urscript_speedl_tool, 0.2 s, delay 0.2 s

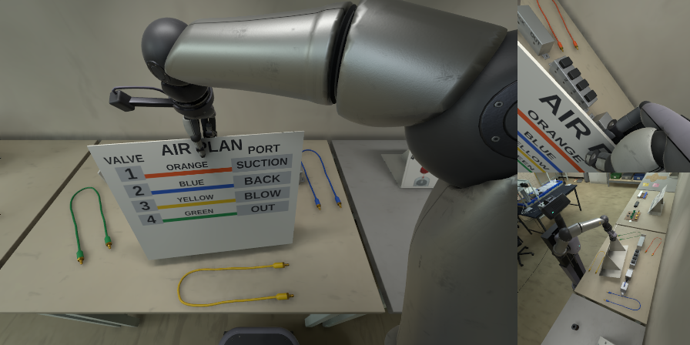R -116 286 312, 2 96 -27, -6 28 96, 0, tips 12 31 104, 18 41 105, 5 42 104, -9 37 47. Base. Head 0 49. Camera 1493, 0 75 66, 100 0 0

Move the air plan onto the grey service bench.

speedl(in_tool([-0.106, -0.050, -0.057, 0.00, 0.00, 0.00]), a=5)
rq_move(255)
set_thumb([0.000, 0.000, 0.000])
set_index([0.000, 0.000, 0.000])
set_middle([0.000, 0.000, 0.000])
set_ring([0.000, 0.000, 0.000])
set_base([0.000, 0.000, 0.00])
set_head([0.00, 0.00])
